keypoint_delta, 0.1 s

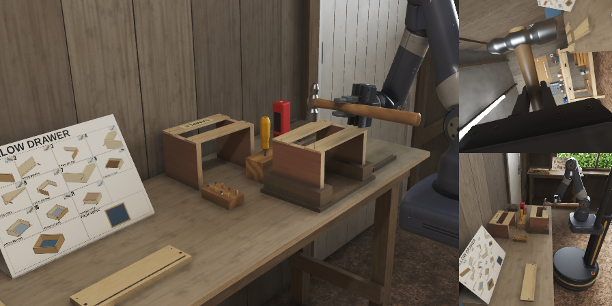R 266 414 1371, -76 -16 -62, -12 99 -10, 23. Base. Camera 714, -1 36 93, 100 3 0

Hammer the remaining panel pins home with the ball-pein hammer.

R488552493491577493504532504 B500500500
